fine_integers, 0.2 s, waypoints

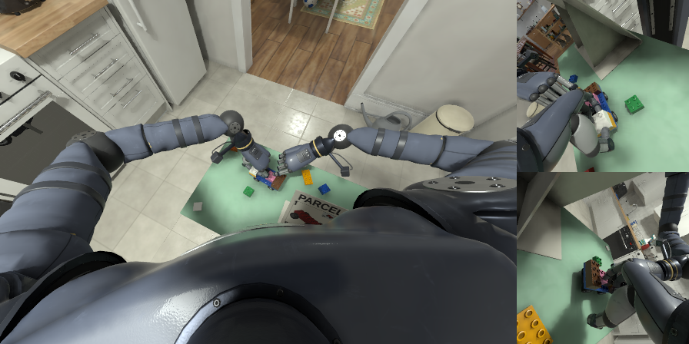R 336 -164 64, 24 29 -93, -32 93 21, 51, tips 15 1 124, 16 91 125, 6 44 74, -10 40 66, -21 39 60. L 354 -54 56, 5 8 -100, 69 72 10, 16, tips 18 -24 106, 18 -67 108, 6 -45 62, -10 -43 56, -22 -42 51. Base. Head -13 67. Camera 103 -12 655, 38 -8 -92, -22 -98 0
33602,-16375,6351,-4171,27974,3678,5091,1529,138,12417,1567,9091,12521,613,4367,7446,-987,3989,6619,-2130,3931,5992,35441,-5359,5600,11559,28967,1522,1650,1787,-2429,10626,1781,-6662,10758,625,-4496,6205,-1025,-4325,5582,-2185,-4178,5092,0,0,0,-2183,11754

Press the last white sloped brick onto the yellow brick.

33808,-16554,5963,-4313,28060,3639,5042,1522,102,12431,1683,8821,12543,688,4367,7460,-1002,4009,6626,-2106,3884,5972,35698,-5195,4893,11528,28941,1743,152,1743,-3245,10321,1903,-5562,10365,622,-4451,6417,-1057,-4274,5614,-2141,-4156,5145,47,1,8,-2181,11750
